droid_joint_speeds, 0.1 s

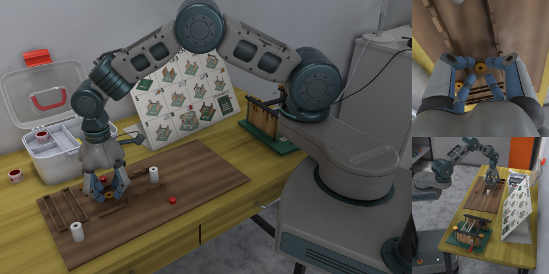R joints 31 -63 56 74 0 50 -63, 607 172 40, 0 0 -100, -9 100 0, 39, tips 0 -29 157, 28 0 157, 0 29 158, -28 0 158. Torso joints 582. Base. Camera 32 637 624, 44 -73 -52, -86 -52 0

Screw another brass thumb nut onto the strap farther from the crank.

[0.00, 0.00, 0.07, 0.02, 0.00, -0.09, 0.00, 0.75, 0.000, 0.000, 0.000, 0.000, 0.000, 0.000, 0.000, 0.000, 0.000, 0.000, 0.000, 0.000, 0.000, 0.000, 0.000, 0.00]
